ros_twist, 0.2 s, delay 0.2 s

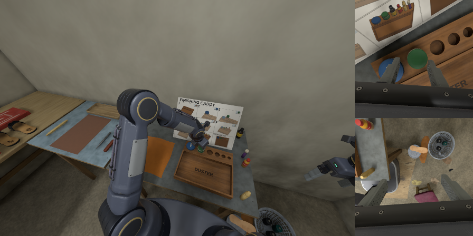R 351 -464 254, 2 2 -100, 8 -100 -2, 104. L 495 -2 91, 28 -19 -94, -57 -82 0, 52. Base. Camera 51 21 723, 70 20 -69, 27 -96 0

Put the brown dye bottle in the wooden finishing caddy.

right_twist: {linear: {x: 0.193, y: 0.104, z: -0.061}, angular: {x: 0.06, y: -0.11, z: 0.40}}
right_gripper: {position: 0.097}
left_twist: {linear: {x: -0.048, y: 0.223, z: 0.002}, angular: {x: 0.19, y: 0.08, z: -0.54}}
left_gripper: {position: 0.051}
cmd_vel: {linear: {x: 0.000, y: 0.000}, angular: {z: 0.00}}
